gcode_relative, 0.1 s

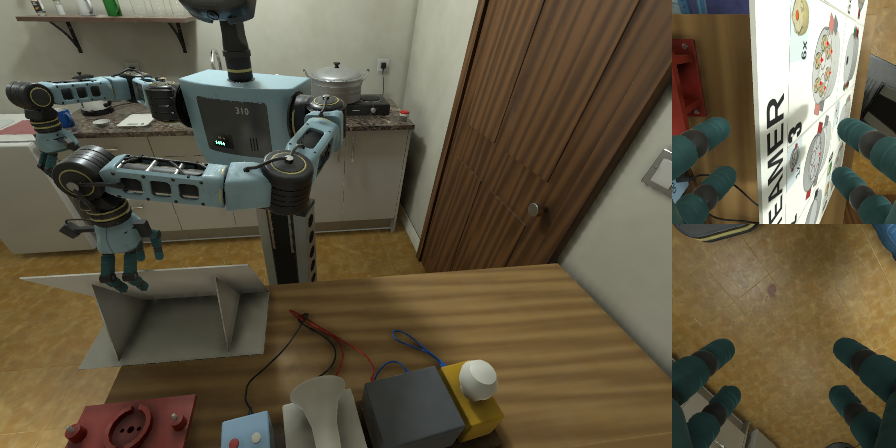R 236 -501 260, 0 -1 -100, 98 -22 0, 64, tips 19 -40 131, 19 40 131, -19 40 131, -19 -39 131. L 488 -21 249, 0 0 -100, -92 -39 0, 66, tips 19 41 126, 19 -41 125, -19 -41 125, -19 41 126. Base. Camera 780 465 697, -76 -22 -61, -29 96 2

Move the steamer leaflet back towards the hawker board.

T1 G91 G1 X0.0 Y0.0 Z0.0 A0.0 B0.0 C0.0 S63.8
T2 G91 G1 X0.0 Y0.0 Z0.0 A0.0 B0.0 C0.0 S50.9
T2 M100 (thumb) 0.0 -5.0 1.0
